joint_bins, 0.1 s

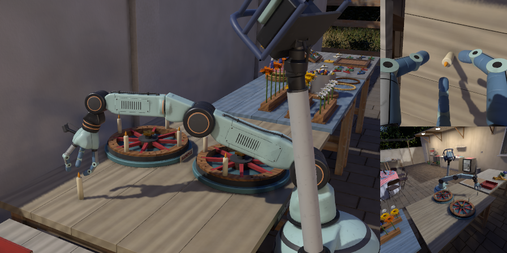R joints -18 52 28 4 71 127, 693 261 123, 26 22 -94, -30 -90 -30, 51, tips 0 -33 147, 29 17 147, -29 17 146. Torso joints 158. Base. Camera -269 1227 753, 44 -83 -34, -88 -48 1

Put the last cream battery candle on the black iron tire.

128 127 137 128 120 127 74 128 129 128 127 128 128 129 128 128 128 128 128 128
